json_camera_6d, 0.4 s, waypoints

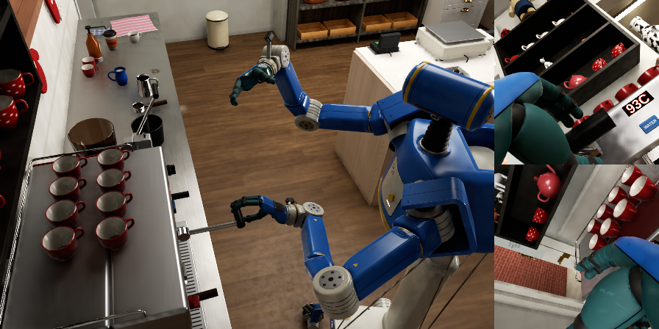R 17 -207 1137, 14 54 -83, -91 41 11, 96, tips 15 -12 123, 21 106 124, 4 106 125. L -23 150 1247, -93 32 18, 35 62 70, 52, tips 16 -15 124, 21 -83 125, 4 -82 125. Base. Camera 2257, 0 -73 -68
{"right": {"position": [0.017, -0.207, 1.137], "rotation": [-0.395, -0.740, -0.544, -0.908, 0.406, 0.108], "gripper": 0.096, "thumb": [0.015, -0.012, 0.123], "index": [0.021, 0.106, 0.124], "middle": [0.004, 0.106, 0.125]}, "left": {"position": [-0.023, 0.150, 1.247], "rotation": [-0.110, -0.713, 0.693, 0.353, 0.623, 0.698], "gripper": 0.052, "thumb": [0.016, -0.015, 0.124], "index": [0.021, -0.083, 0.125], "middle": [0.004, -0.082, 0.125]}, "base": [0.000, 0.000, 0.000]}

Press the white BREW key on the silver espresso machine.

{"right": {"position": [0.017, -0.207, 1.137], "rotation": [-0.395, -0.740, -0.545, -0.908, 0.405, 0.107], "gripper": 0.096, "thumb": [0.015, -0.012, 0.123], "index": [0.021, 0.106, 0.124], "middle": [0.004, 0.106, 0.125]}, "left": {"position": [0.003, 0.186, 1.185], "rotation": [-0.112, -0.713, 0.692, 0.353, 0.623, 0.698], "gripper": 0.052, "thumb": [0.016, -0.014, 0.124], "index": [0.021, -0.081, 0.126], "middle": [0.004, -0.080, 0.126]}, "base": [0.000, 0.000, 0.000]}
